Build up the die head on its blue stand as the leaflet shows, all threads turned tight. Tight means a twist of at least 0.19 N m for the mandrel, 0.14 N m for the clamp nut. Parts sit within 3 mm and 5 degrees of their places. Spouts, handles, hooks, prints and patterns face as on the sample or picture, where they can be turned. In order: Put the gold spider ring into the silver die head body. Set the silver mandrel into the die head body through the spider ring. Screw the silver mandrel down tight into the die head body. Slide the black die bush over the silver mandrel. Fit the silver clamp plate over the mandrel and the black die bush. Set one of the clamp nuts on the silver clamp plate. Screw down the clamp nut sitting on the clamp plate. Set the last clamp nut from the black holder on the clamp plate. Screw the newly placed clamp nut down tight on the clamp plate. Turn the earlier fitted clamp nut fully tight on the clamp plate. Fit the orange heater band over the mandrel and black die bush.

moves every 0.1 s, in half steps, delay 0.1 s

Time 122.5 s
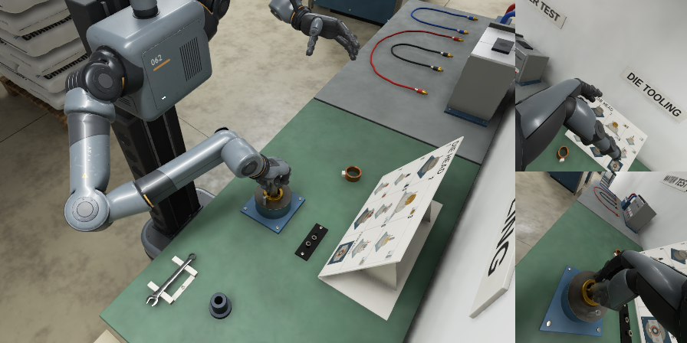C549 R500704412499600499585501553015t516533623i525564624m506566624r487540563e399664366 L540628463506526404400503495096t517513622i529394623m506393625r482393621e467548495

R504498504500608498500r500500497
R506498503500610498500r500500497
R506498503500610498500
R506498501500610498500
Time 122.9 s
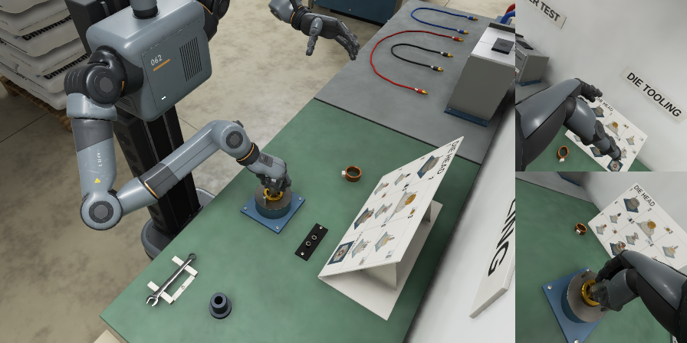C549 R501705413499600500597501475015t516533623i525564624m506566624r487540559e398679378 L540628463506526404400503495096t517513622i529394623m506393625r482393621e467548495

R506498501500610500500r500501499
R504498500500598500500t503518494i499491497m500491497
R504498500498576500500t501500500i500499500m500499500r500500501
Rt500499500i500501500m500501500r500499501e529516547
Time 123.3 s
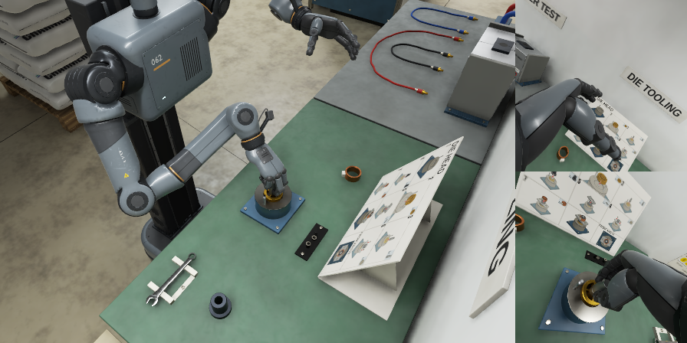C549 R501705413501600500549500413017t516532623i525565624m506566624r487541558e413691398 L540628463506526404400503495096t517513622i529394623m506393625r482393621e467548496

R500498500500488502500t500499500i500502500m500502500
R498500500500444504500t500499500i500503500
R498500500498412502500i500503500m500502500
R496500498498396502500t500497499m500503499
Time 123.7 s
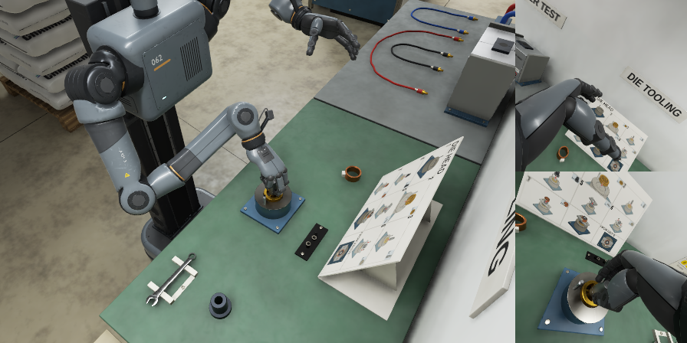C549 R502704414500600500568500426022t516529623i525567624m506568624r487540559e411691397 L540628463506526404400503495096t517513622i529394623m506393625r482393621e467548496

R496500498500388502500i500501500m500502500e433448414
R496500498500388500500i500499500m500499500
R498500498500390500500t501497500i500499500r500500502
R498500498500390500500t501497501i500501500m500499500r500500505
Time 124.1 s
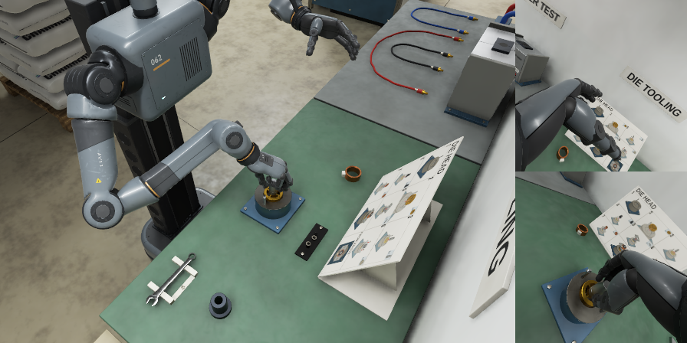C549 R501705413500600499600500508025t516527622i525568624m506569624r487540559e396677376 L540628463506526404400503495096t517513622i529394623m506393625r482393621e468548495

R498498496500388502500r500500505
R498500496500390502500r500500505e535436451
R500498496502390502500
R500498496502388502500r500500502
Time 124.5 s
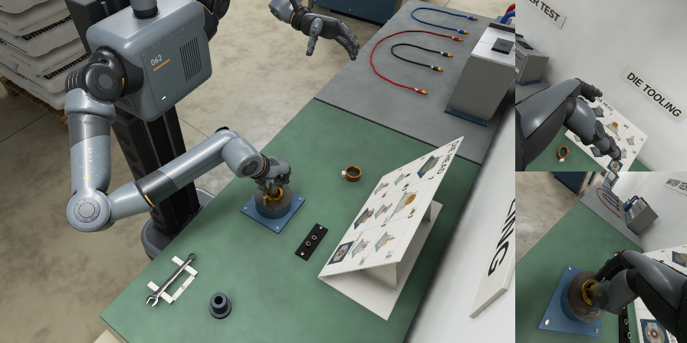C549 R500704412500600498563501578028t516524623i526569624m506569624r487540565e403663366 L540628463506526404400503495096t517513622i529394623m506393625r482393621e467548496

R502496496502390502500
R502498498502402502500t500504500i500496500m500496500r500500501
R502498500502422502500m500501500
R500498500500462500500t500504500i500496500m500501500
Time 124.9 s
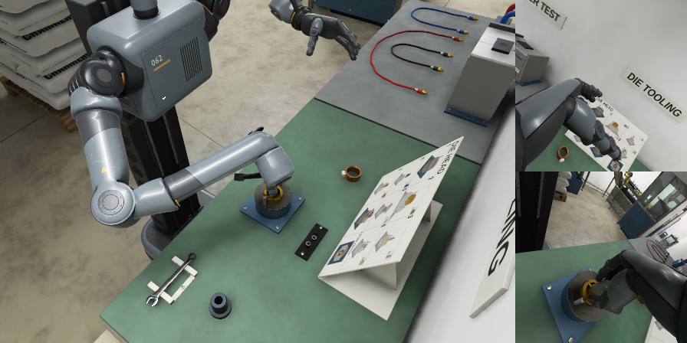C549 R501704412501600500497500600024t516527623i525567624m506568624r487540567e419658366 L540628463506526404400503495096t517513622i529394623m506393625r482393621e467548496

R498498500500512500500t500501500i500501500m500500501
R496500500500558500500t501507498i500496499m500494499r500500499
R496500502500588500500t502520493i499490497m500488496r500500497
R498500502502604498500t504531487i499483495m500483493
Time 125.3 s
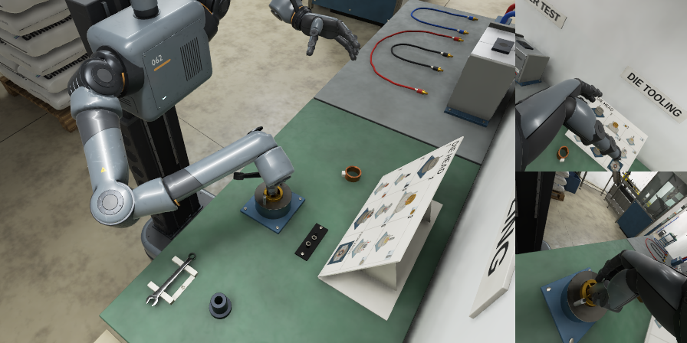C549 R500704412500600499530501595017t517532622i525565624m506567624r487540565e411660365 L540628463506526404400503495096t517513622i529394623m506393625r482393621e467548496

R500498504502608498500t504532486i499482494m500482492r500500497e419528505 L500500500
R502498504502610498500t505532485i498482493m500481491r500500497
R504498504500610498500t505531486m500481492r500500497
R504498504500610498500t504528488i499484495m500483493r500500497e477566550
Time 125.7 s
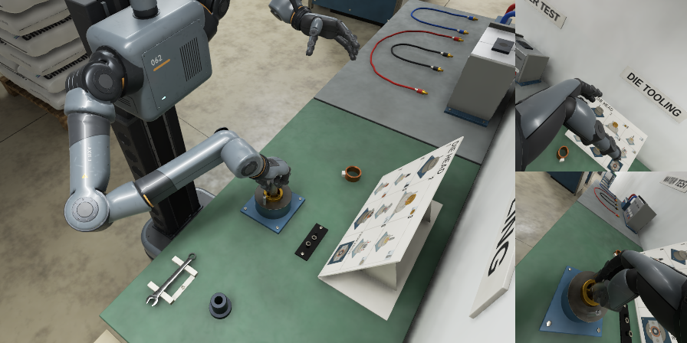C549 R500704412499600500585501553015t517533622i525564624m506566624r487540562e399665366 L540628463506526404400503495096t517513622i529394623m506393625r482393621e467548496

R506498503500610498500t504525490i499486496m500485494r500500497
R506498503500610498500t503522492i499488496m500487495
R504498500500610498500t503518494i499490497m500490496r500501498
R504498500500612498500t502514495i499492497m500491496
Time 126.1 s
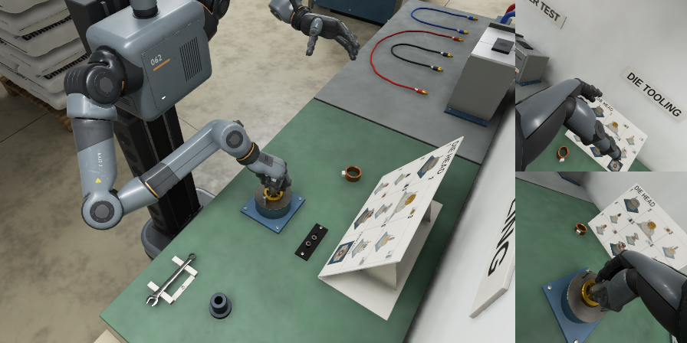C549 R501705413500600500594500466016t516532623i525564624m506566625r487540558e400683382 L540628463506526404400503495096t517513622i529394623m506393625r482393621e467548495

R504500500500612500500t502512496i500494498m500492497r500501499
R504500500500598500500t501506499i500497499m500496499e573532574
R502498500498574500500t500501500i500500501m500500501r500499501
Rt500499500i500501500m500501500e528514543
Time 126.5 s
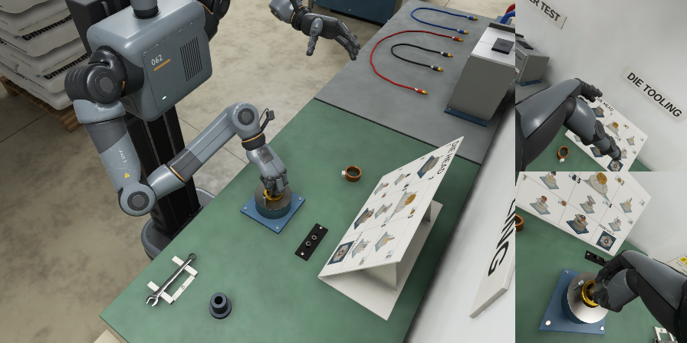C549 R502704413500600500549500413018t516531623i525565625m506567625r487541558e414690398 L540628463506526404400503495096t517513622i529394623m506393625r482393621e467548496

R500500500500488502500i500501500m500501500
R498500500500444502500t500499500i500502500m500502499
R496500500498412500500t500498500i500503500m500502500
R496500498498394500500t500497500m500503500
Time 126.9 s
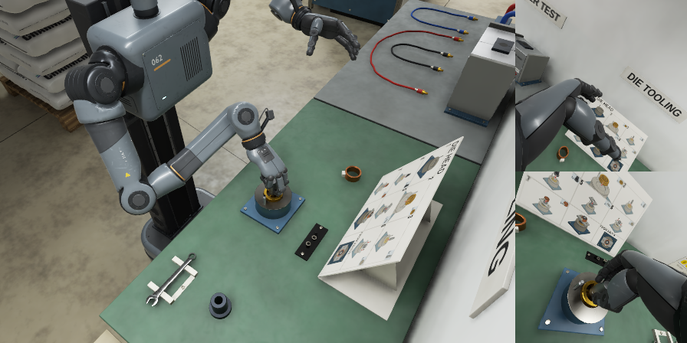C549 R501704413500600499574500433022t516529623i525567625m506569625r487540559e407689393 L540628463506526404400503495096t517513622i529394623m506393625r482393621e467548496

R496500498500388502500m500502500e433448414
R496498498500388502500t500497500i500501500m500500499r500500502
R498498498500390500500i500501500r500500505
R498500498500388500500t500498501m500499500r500500505
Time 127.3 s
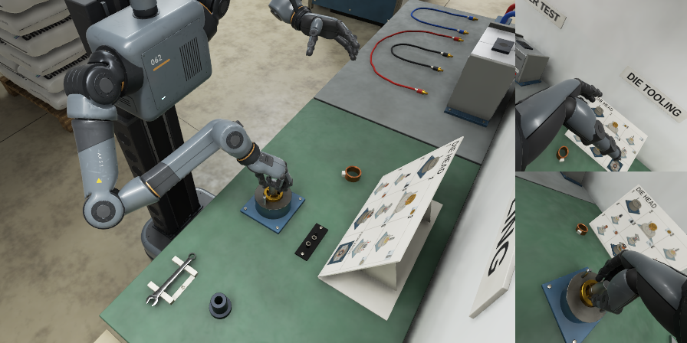C549 R501704413499600499600501508027t516526623i525569625m506570624r487540561e397677376 L540628463506526404400503495096t517513622i529394623m506393625r482393621e468548495

R498500496500388500500r500500505
R501498494502390500500e533434451
R500496496502390500500t501499500r500500502
R500496496502390502500
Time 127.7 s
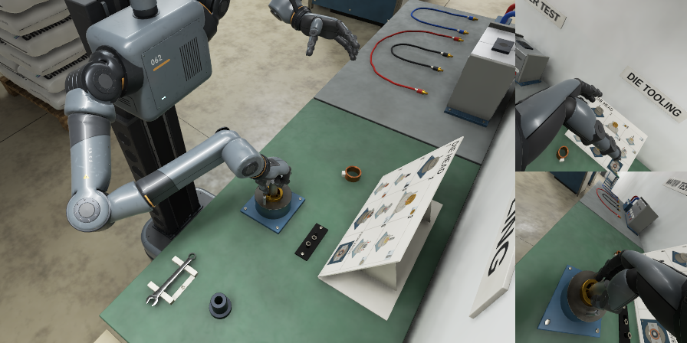C549 R500704412500600499563501578028t516524624i526569625m506570625r487540566e403663366 L540628463506526404400503495096t517513622i529394623m506393625r482393621e467548495

R502498496500390502500r500500501
R502498498502400502500
R500498500502422502500
R500496500502450500500
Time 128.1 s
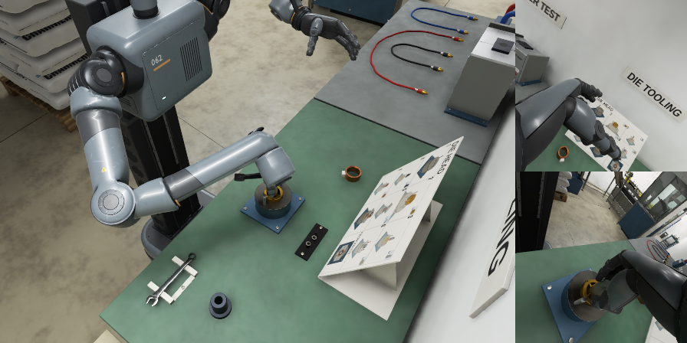C549 R501704411501600500497500600029t517524624i526569625m506569625r487540567e419658366 L540628463506526404400503495096t517513622i529394623m506393625r482393621e467548495

R500498500500478500500
hold
hold
Rt500506500i500495500m500494500
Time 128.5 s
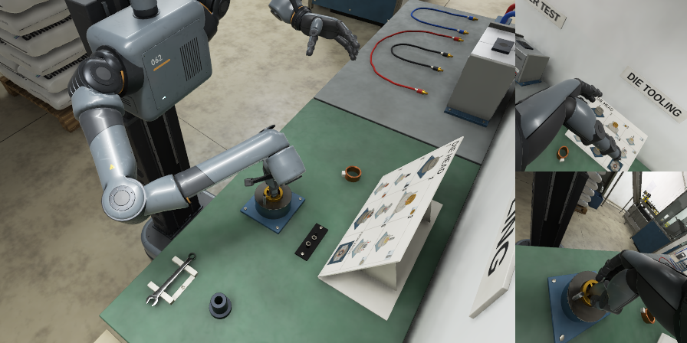C549 R501704411501600500487500599029t517524624i526569625m506569625r487540567e422658367 L540628463506526404400503495096t517513622i529394623m506393625r482393621e467548495

Rt500511500m500490500
Rt500505500i499495500m500499500
Rt500504500i500499500m500502499
Rt500507498i500496499m500493498
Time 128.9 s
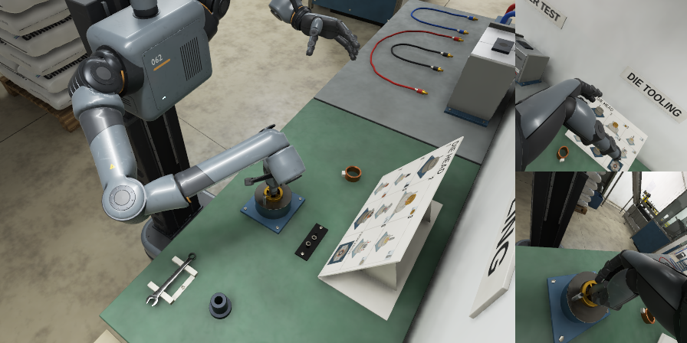C549 R501704412501600500487500599020t517530624i525565625m506567625r487540567e422658367 L540628463506526404400503495096t517513622i529394623m506393625r482393621e467548495

Rt502521493i499489497m500485495r500500498
Rt503526489i499485495m500482493r500500497
Rt504529487i499484494m500481492r500500497
Rt503528488m500482492r500500497
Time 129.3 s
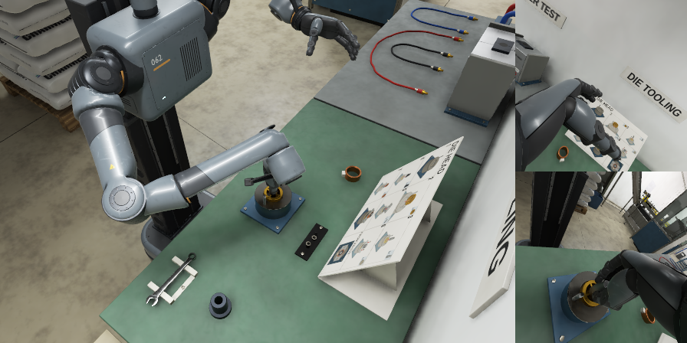C549 R501704412501600500488500599015t517533623i525564625m506565625r487540564e422658367 L540628463506526404400503495096t517513622i529394623m506393625r482393621e467548495

Rt503525490i499487495m500484493r500500497 L500500500
R500498500500522500500t504528488i499485495m500482492r500500497
R500500500500558500500t504532485i499483494m500480491r500500497
R500500502500584500500t505535483i498481493m500479490r500500497
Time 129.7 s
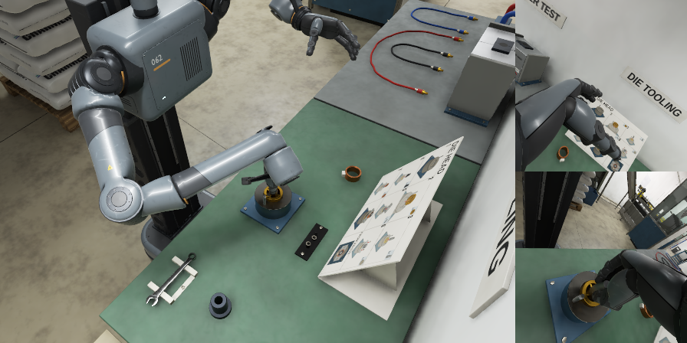C549 R501704412500600500507500600015t517533623i525564624m506565625r487540560e417659366 L540628463506526404400503495096t517513622i529394623m506393625r482393621e467548495

R500498502500594498500t504532485i499483493m500481491r500501497
R500500502500594498500t504535483i498481493m500479490
R502500502502592498500r500501499e435528509
R502498502502594498500r500501499
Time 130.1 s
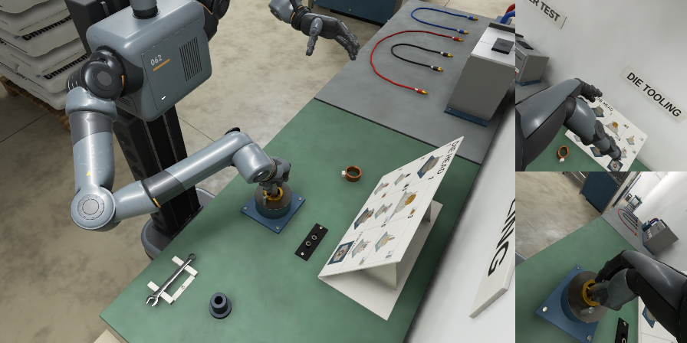C549 R500704412500600500569500572015t517533623i525563624m506565625r487541557e401663365 L540628463506526404400503495096t517513622i529394623m506393625r482393621e467548496

R502498502500596498500r500502499
R504498502500574498500
R504498500500536498500
R502498500500510500500
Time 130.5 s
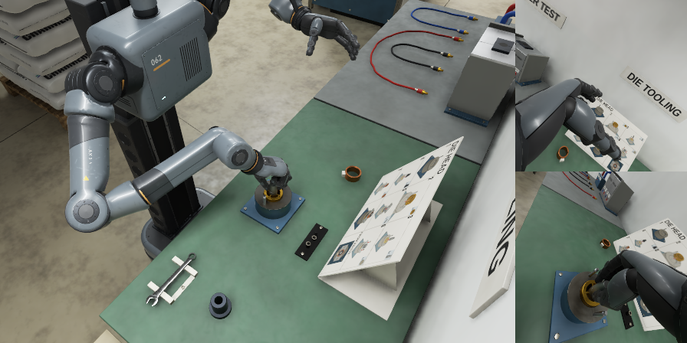C549 R500704413501600500596500530015t517533623i525563624m506565625r486543556e396671370 L540628463506526404400503495096t517513622i529394623m506393625r482393621e467548495

hold
Rt504532485i499483494m500480491
Rt503526489i499487495m500484493
R502498498500504500500t504531486i499484494m500481492
R502498500500526500500t504531486
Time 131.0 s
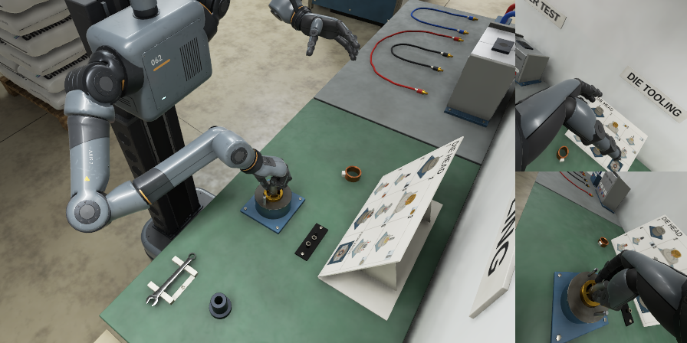C549 R500704413500600500596500529015t517532623i525563624m506565625r486543556e396671370 L540628463506526404400503495096t517513622i529394623m506393625r482393621e467548495

R502498500500552500500t504527489i499487495m500484493
R502498500500564500500t503526489
R502498500500566498500t503529488i499486495m500483493
R502498500500566498500t504532485i499484494m500481491
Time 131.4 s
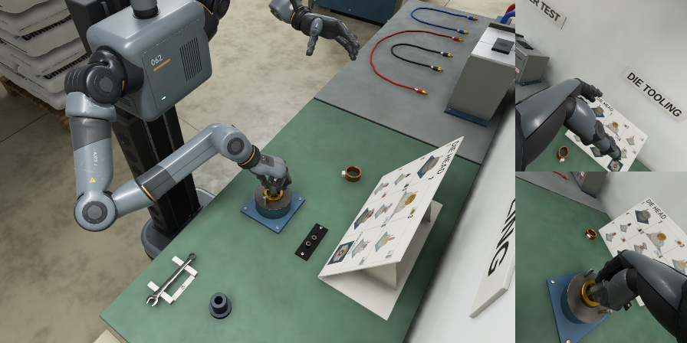C549 R501704413500600500600500492015t517532623i525563624m506565625r486543556e398679378 L540628463506526404400503495096t517513622i529394623m506393625r482393621e467548496

R502498500500562500500t505536482i499482493m500479490
R502498500500538500500
R500498500500514500500
hold
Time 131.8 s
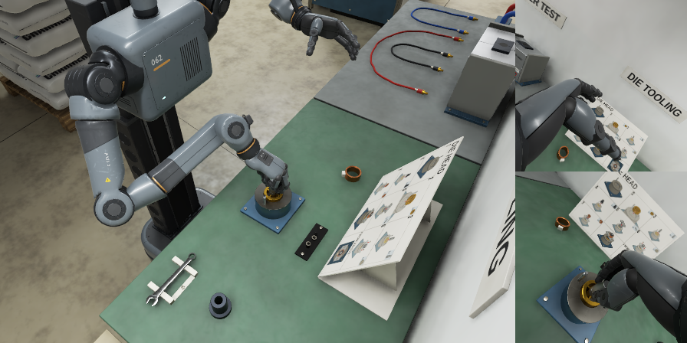C549 R501705413500600500591500458015t517532623i525563624m506565625r486543556e402684384 L540628463506526404400503495096t517513622i529394623m506393625r482393621e467548495

Rt504533485i499483494m500481491
R500498500500502500500t503526489i499487495m500484493
R502498500500526500500t503525490i499487496
R502498500500550500500
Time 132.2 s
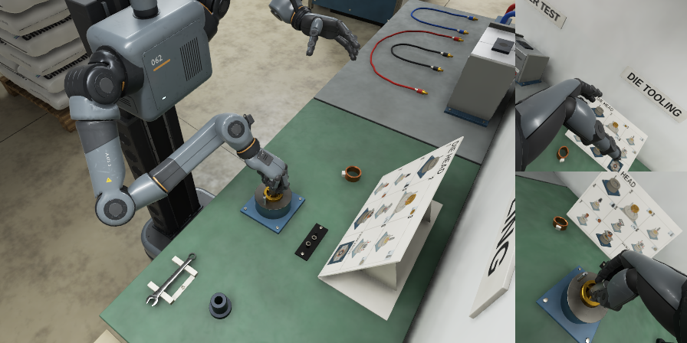C549 R501705413500600500589500455015t517532623i525563624m506565625r486543556e403685386 L540628463506526404400503495096t517513622i529394623m506393625r482393621e467548496

R502498500500562500500m500485493
R502500500500564500500
R500500500500564500500e547516547
R500500502500558500500t503529488i499486495m500483493e542516557
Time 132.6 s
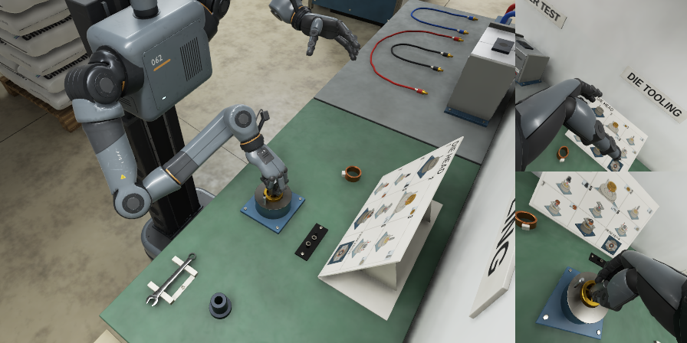C549 R501705413499600500560500420015t517532623i525563625m506565625r486543556e413690397 L540628463506526404400503495096t517513622i529394623m506393625r482393621e467548495

R500500502500536500500t503528489
R500500502500514500500t503525490i499487495m500484493
Rt504529488i499485495m500482492
Rt503527489i499487495m500483493
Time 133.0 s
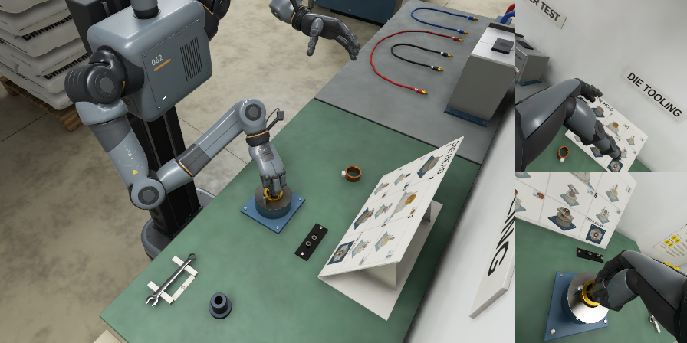C549 R502705413499600499540500408015t517532623i525563625m506565625r486543556e416691402 L540628463506526404400503495096t517513622i529394623m506393625r482393621e467548495

Rt503522491i499489496m500487494
Rt501508498i500496499m500495498
Rt500499500i500501500m500501500
Rt500499500i500501500m500501500
Rt500498500i500501500m500501500
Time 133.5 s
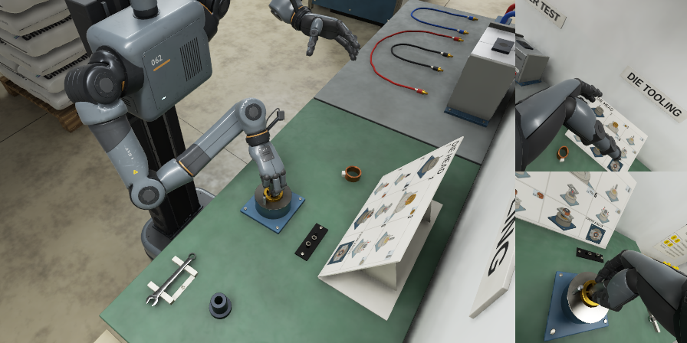C549 R502705413499600499540500409018t517531623i525565625m506567625r486543556e416691402 L540628463506526404400503495096t517513622i529394623m506393625r482393621e467548495

Rt500498500i500502500m500502500
Rt500494500i500505500m500504500r500499502
Rt500493500i501507499m500506499r500499505
Ri500504500m500503499r500499505
Ri500501500m500500499r500499505
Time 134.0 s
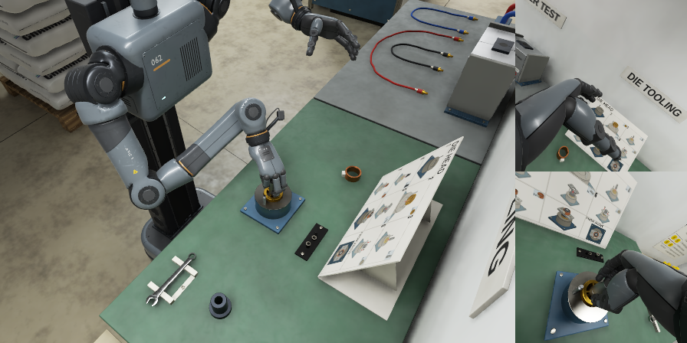C549 R502705414499600500541500409029t517525623i526570625m506572625r487542559e416691402 L540628463506526404400503495096t517513622i529394623m506393625r482393621e467548496

Rr500499505
Rr500499504
Rm500499500r500499503
hold
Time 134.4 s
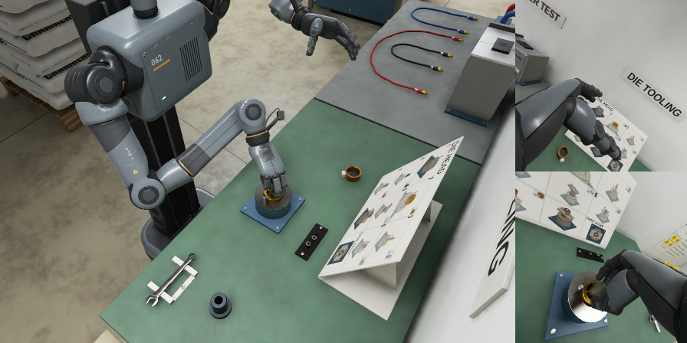C549 R502705414499600500541500409032t517523623i526571625m506572624r487541565e416691402 L540628463506526404400503495096t517513622i529394623m506393625r482393621e467548496

hold
R498498500500478500500
R498498500500450500500
R496500498500422500500
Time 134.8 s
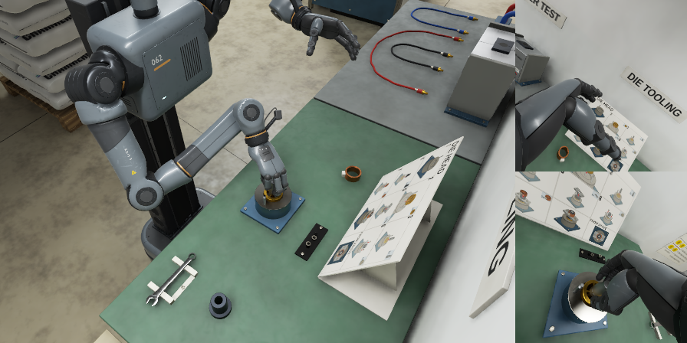C549 R502704414499600500551500414032t517523623i526571625m506571624r487540566e415691401 L540628463506526404400503495096t517513622i529394623m506393625r482393621e467548496

R496500496500402500500
R496498498498392500500
R496498498498392500500
R498498498500390500500
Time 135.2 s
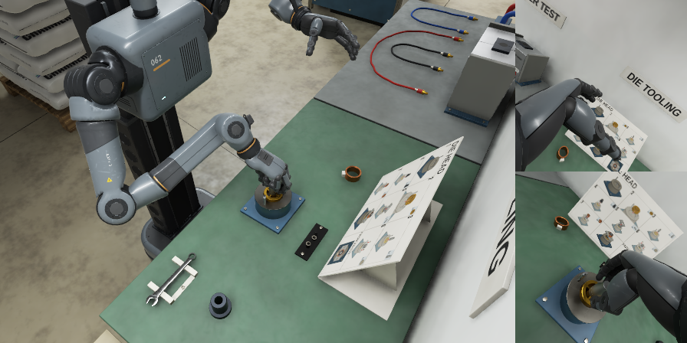C549 R501705413499600499595500468032t517523623i526571625m506571624r487540566e402686386 L540628463506526404400503495096t517513622i529394623m506393625r482393621e467548496

R498498498502390500500
R498498496500390500500
R501498494500392500500
R501498494502392502500
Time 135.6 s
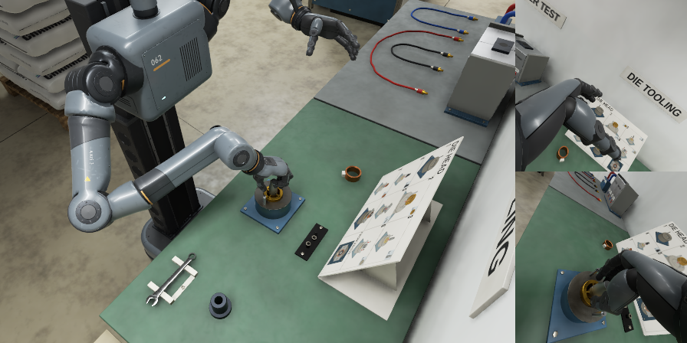C549 R500704412500600498588501547032t517523623i526571625m506571624r487540566e397671371 L540628463506526404400503495096t517513622i529394623m506393625r482393621e467548496

R502498496502390502500e565456477
R502498496500390500500
R502496498500392500500
R500498500502412502500
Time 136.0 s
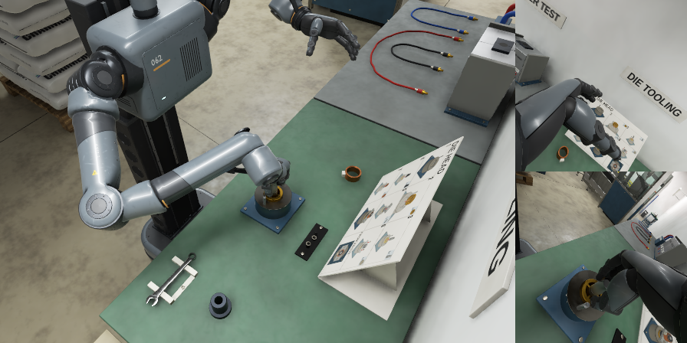C549 R501704411501600499527500596031t517523623i526571625m506570624r487540566e409661365 L540628463506526404400503495096t517513622i529394623m506393625r482393621e467548495

R500498500500438502500
R500498498500466502500
hold
hold
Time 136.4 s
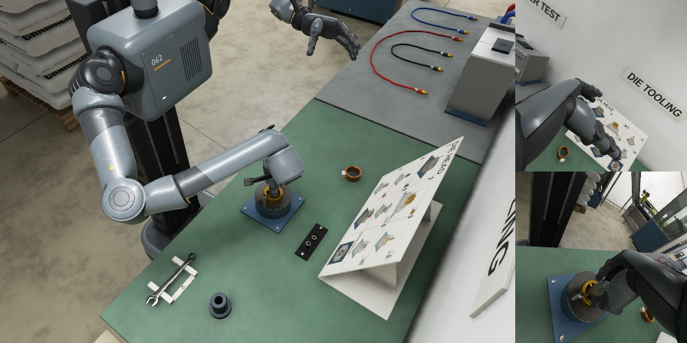C549 R501704411501600501488500599032t517523623i526571625m506571624r487540566e422658367 L540628463506526404400503495096t517513622i529394623m506393625r482393621e467548496

Rt500502500i500497500m500498500
Rt500507500i499492500m500492500
Rt500511500i499489500m500489500 L500500500
Rt500501500i500500499m500500499
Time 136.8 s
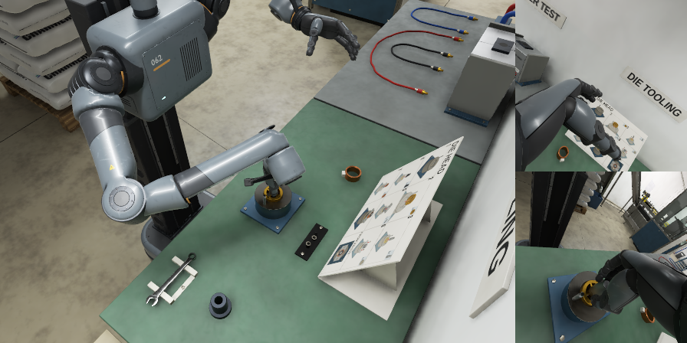C549 R501704412501600501488500599020t517529623i525565625m506566625r487540566e422658367 L540628463506526404400503495096t517513622i529394623m506393625r482393621e467548496

Rt501510497i500497498m500496497r500500498
Rt503524490i499490495m500490494r500500497
Rt504532485i499484494m500484493r500500497
R500500500t504528487m500484493r500500497
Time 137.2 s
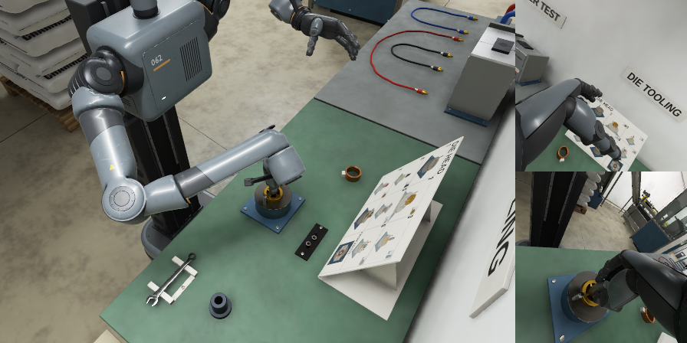C549 R501704411500600500488500599016t517533622i525564623m506566624r487540564e422658367 L540628463506526404400503495096t517513622i529394623m506393625r482393621e467548495

R500500502500506500500t504530486i499482494m500481492r500500497
R500500502500538500500r500500497
R500500502500574500500r500500497
R502500502500592498500
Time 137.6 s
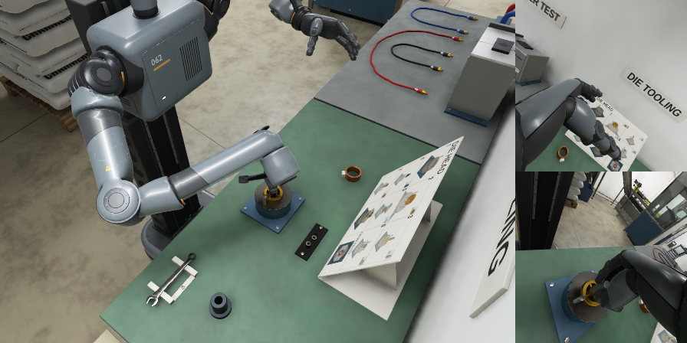C549 R500704412500600500506500600015t514533622i525563623m506566624r487540560e419659366 L540628463506526404400503495096t517513622i529394623m506393625r482393621e467548495

R504500502502596498500t509531486r500501498 L502500500
R506500503502596498500
R508500501500596498500t513531486i499488496m500479491r500501498
R508500499500598498500t515532486r500501499e451542525
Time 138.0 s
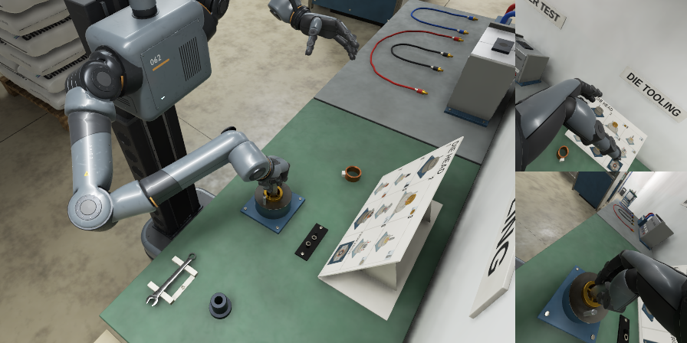C549 R500704413499600499568501573013t508533621i525558623m506567624r487541558e403662365 L540628463506526404400503495096t517513622i529394623m506393625r482393621e467548495

R508500497502592496500t517532485i499491496r500501499
R509500493500560496500
R507502489498524498500t505529486i499493498m500473488r500501499
Rt499523488i499489496m500476489
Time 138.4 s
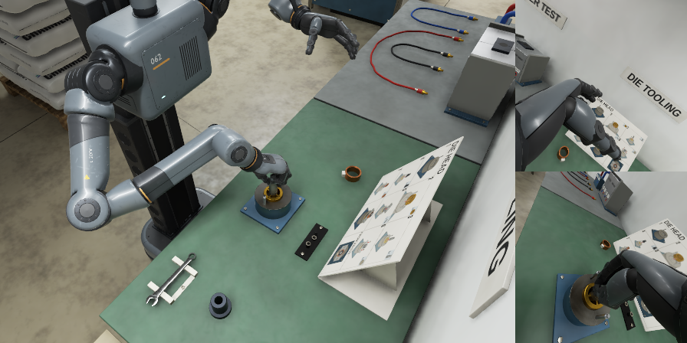C549 R500704415500600500595500531000t523544619i524555621m506564624r487542557e396671370 L540628464506526404400503495096t517513622i529394623m506393625r482393621e468548496

R500502482t498522488m500480491 L499500492
Rt499520490i499486495
Rt497511495i499492497m500488494r500499502
R496502479t494491502i500505500m500500498r500499505
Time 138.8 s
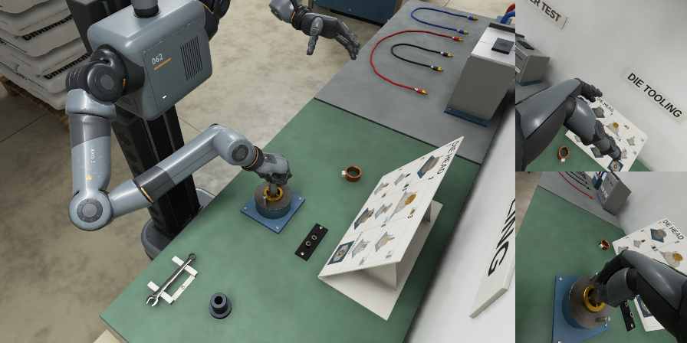C549 R501704415501600500595499530000t524547619i524557623m506561624r486543556e397671371 L540628464506526404400503494096t517513622i529394623m506393625r482393621e467548496

Rt493478505i501513502m500509500r500498509
Rt492474505i501513502m500509500r500499508
R498502482t490471505m500508501r500499505
Rt492480501m500503500
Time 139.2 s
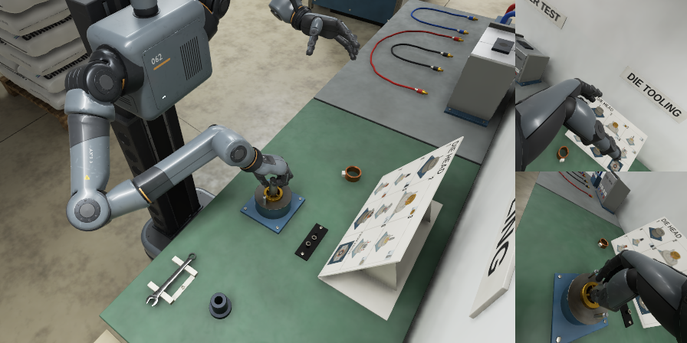C549 R500704413501600499596499529026t519527623i526569625m506570624r487541565e396671371 L540628463506526404400503495096t517513622i529394623m506393625r482393621e468548495

R504500502t499497500 L502500502
Rt501504500m500499500
Rt502506500 L499500506e499498510
Rt501504500
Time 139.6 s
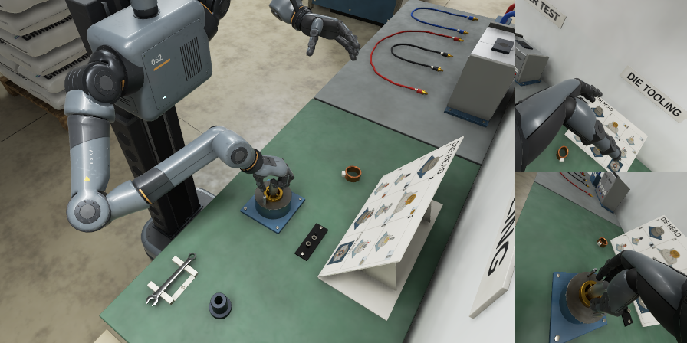C549 R501704413501600499596500529035t516520624i526571625m506571624r487540566e396671371 L540628463506526404400503495096t517513622i529394623m506393625r482393621e467548495

Rt501502500
hold
L502500498e499502490
R500500500
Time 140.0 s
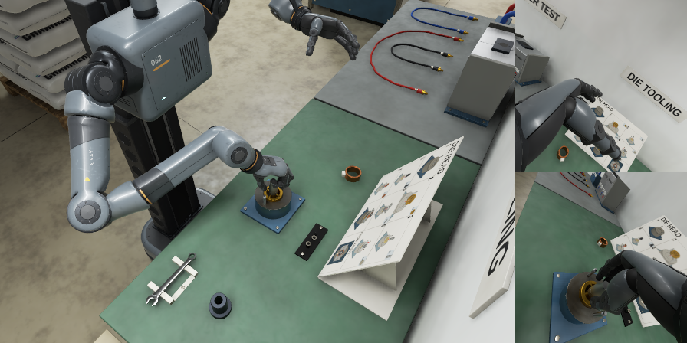C549 R501704413501600499596500529032t517522624i526571625m506571624r487540566e396671371 L540628463506526404400503495096t517513622i529394623m506393625r482393621e467548497

R500502500
hold
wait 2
R498500500t500506500i499494500m500495500
Rt500511500i499488500m500489500
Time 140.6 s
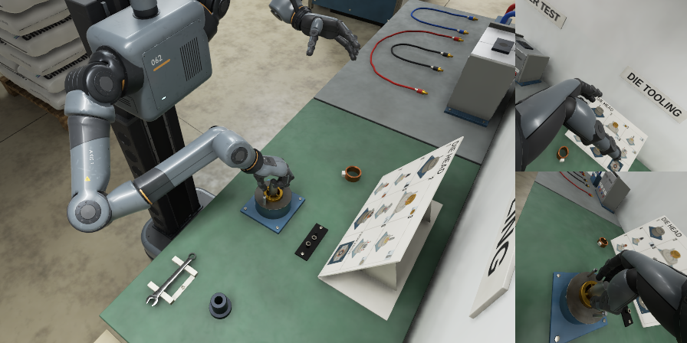C549 R501704413501600499596500529032t517522624i526571625m506571624r487540566e396671371 L540628463506526404400503495096t517513622i529394623m506393625r482393621e467548495

Rt500504499i500497499m500498499
R500500500t501515496i500493498m500494498r500500498
Rt503527489i499487495m500488494r500500497
Rt505535483i499482493m500483492r500500497
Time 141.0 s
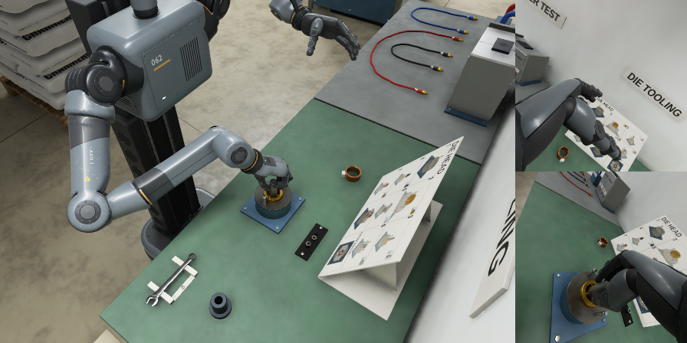C549 R501704413501600499596500529017t517531623i525564624m506565624r487540565e396671371 L540628463506526404400503495096t517513622i529394623m506393625r482393621e467548495

Rt505534484r500500497
R502498500t505534484i499482493m500482492r500500497
R502498502500520500500t504530486i499484494m500484493r500500497
R504498502502558500500t504534484i499482493m500482492r500500497
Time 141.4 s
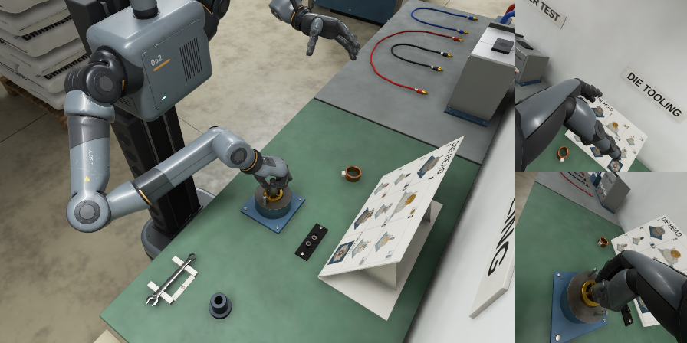C549 R501704413501600499596500528015t517532623i525563624m506564624r487540561e396672372 L540628463506526404400503495096t517513622i529394623m506393625r482393621e467548495

R504500502502584500500
R504500502500594500500t505534484r500501498
R504500500500596500500r500501498
R504500500500594498500
